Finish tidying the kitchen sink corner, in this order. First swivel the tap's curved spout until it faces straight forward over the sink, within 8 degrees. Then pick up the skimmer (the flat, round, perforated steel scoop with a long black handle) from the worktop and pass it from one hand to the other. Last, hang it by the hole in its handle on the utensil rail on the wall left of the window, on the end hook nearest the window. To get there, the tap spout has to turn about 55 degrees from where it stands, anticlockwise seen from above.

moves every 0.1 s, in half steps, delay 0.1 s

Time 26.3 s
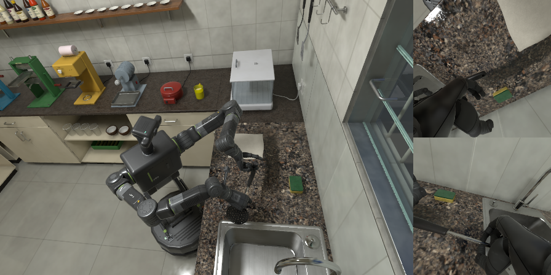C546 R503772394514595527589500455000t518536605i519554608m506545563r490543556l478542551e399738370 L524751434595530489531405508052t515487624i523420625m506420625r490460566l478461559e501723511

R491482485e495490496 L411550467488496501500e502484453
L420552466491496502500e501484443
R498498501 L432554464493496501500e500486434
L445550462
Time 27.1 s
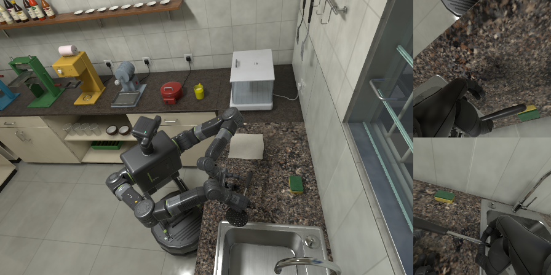C546 R502769391513595528591500458000t518536605i519554608m506545563r490543556l478542551e397736369 L500771420595530491531407517052t515487624i523420625m506420625r490460566l478461559e501718489

hold
hold
hold
R496498498502500499500
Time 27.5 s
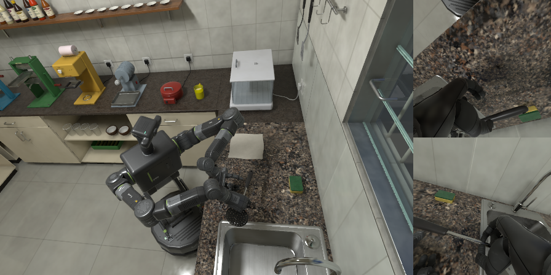C546 R502769391513595527591500458000t518536605i519554608m506545563r490543556l478542551e397736369 L500771420595530491531407517052t515487624i523420625m506420625r490460566l478461559e501718489

L500494500
hold
L498496501
hold
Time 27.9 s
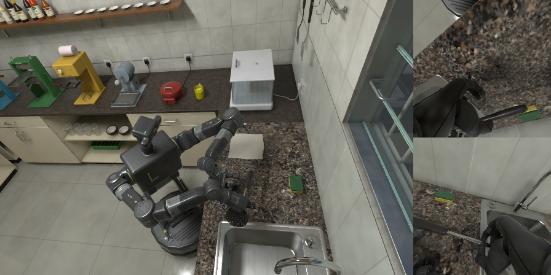C546 R502769391513595528591500458000t518536605i519554608m506545563r490543556l478542551e397736368 L501771420595530491531407517052t515487624i523420625m506420625r490460566l478461559e501718489

hold
R496492501 L496494501
R497484502e501488507 L496486501e506506501
R497470502499500498500e500476513 L496472501499500498500e510508500
R495458504e498464517 L497460502e508502501
R494450502e498456520 L495452504e504490502
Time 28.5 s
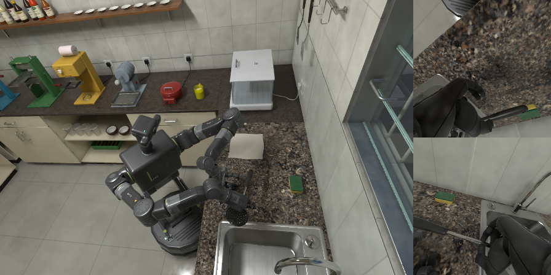C546 R502766391513595528591499458000t518536605i519554608m506545563r490543556l478542551e397733369 L500768420595530490531407518052t515487624i523420625m506420625r490460566l478461559e502719489

R496446501e499452521 L496446501e501482502
R497440500e500452523 L497440500e500480503
R497448500e500456520 L497446500e500478503
R497450500e500456520 L497450500e497474502
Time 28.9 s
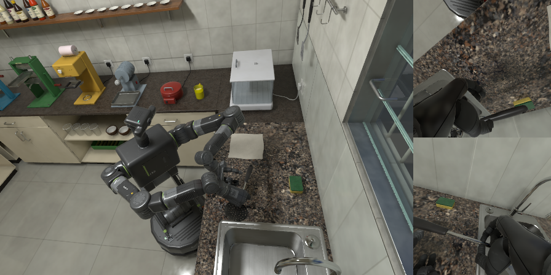C546 R502755391514595527591499458000t518536605i519554608m506545563r490543556l478542551e396723373 L500757421595530491531407518052t515487624i523420625m506420625r490460566l478461559e503715490

R497460500t501510496i502488492e501462517 L497460500e498476501
R497456500e501460517 L497458500e498474501
R497452500e501456517 L497454500e498470501
R496450501e501454517 L497452500e497468500
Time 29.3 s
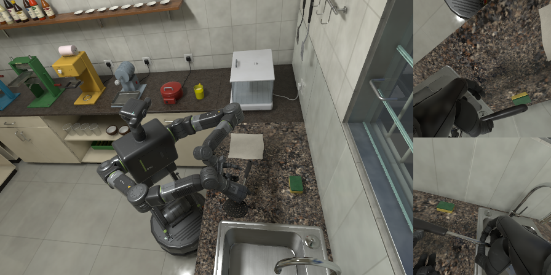C546 R502746391514595527591499458000t517536606i521554608m506545563r490543556l478542551e395714377 L500748421595530491531407518052t515487624i523420625m506420625r490460566l478461559e502710490

R497452500e502456516 L497454500e498470501
R497452500e502456516 L497452500e498470501
R497452500e502456516 L497452500e499472498
R497454500e503456513 L497452500e498472501
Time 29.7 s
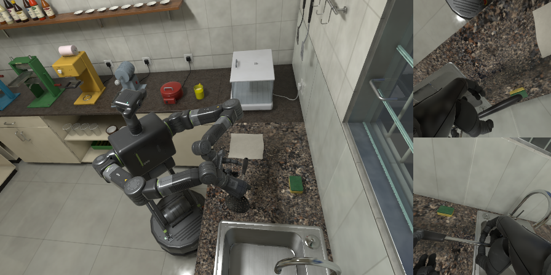C546 R502737391514595527591499458000t517535607i521553608m506545563r490543556l478542551e395705380 L500739420595530491531407518052t515487624i523420625m506420625r490460566l478461559e502703490

R496462501e503462510 L497460500e500476500
R494462499t503511494e502464509 L497462500e502478499
R496458501e503462510 L497460500e502478499
R497462500e505466509 L497464500e502484499
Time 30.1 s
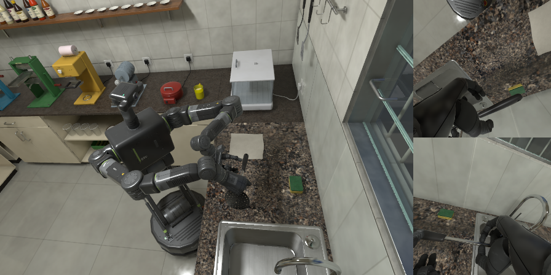C546 R502729391513595527591499458000t517535607i521553608m506545563r490543556l478542551e395697381 L501731420595530491531407518052t515487624i523420625m506420625r490460566l478461559e501698490

R497464500e505468509 L497466500e503486498
R496468498e504470505 L498468501e502490496
R494478499501500502500e502474503 L497478502e502496496
R496488501 L496488501e501508494
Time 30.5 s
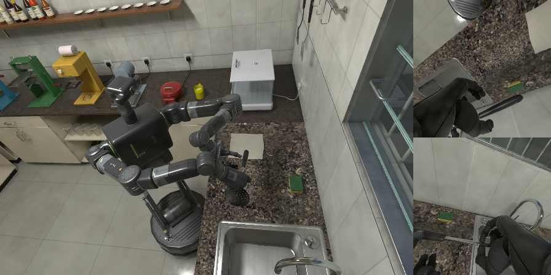C546 R502722391514595527591499458000t517535607i521553608m506545563r490543556l478542551e395690382 L501724420595530491531407518052t515487624i523420625m506420625r490460566l478461559e501695489

hold
hold
L497494502500500500500
Rt504511494i500489493
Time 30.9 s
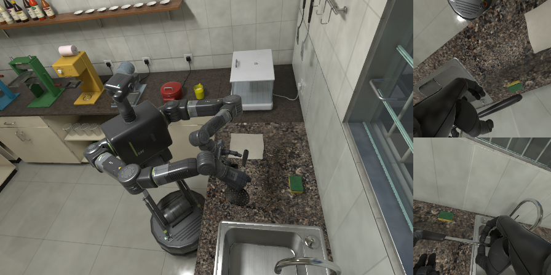C546 R502721391513595528591500458000t517535607i521553608m506545563r490543556l478542551e395688382 L501723420595530491531407518052t515487624i523420625m506420625r490460566l478461559e502696489

L497496500501498502500t500497500i500503500m500503500
L498496491506492501500t500495500i500505500m500505500e495486481
L501494484510486500500t500495500i500505500e492470471
L504494479513482500500t500496500i500505500m500505500e488464461
